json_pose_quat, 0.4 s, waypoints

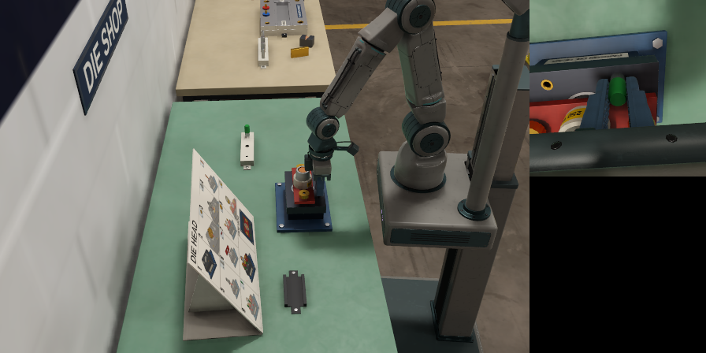R 356 124 103, 1 0 -100, -10 100 0, 16. Base. Camera 365 1414 1155, 9 -78 -62, -100 -9 -3
{"arm": {"position": [0.356, 0.124, 0.103], "rotation": [0.003, -0.050, 0.999, 0.000], "gripper": 0.016}, "base": [0.000, 0.000, 0.000]}

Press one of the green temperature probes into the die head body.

{"arm": {"position": [0.356, 0.124, 0.105], "rotation": [0.004, -0.055, 0.998, -0.001], "gripper": 0.030}}
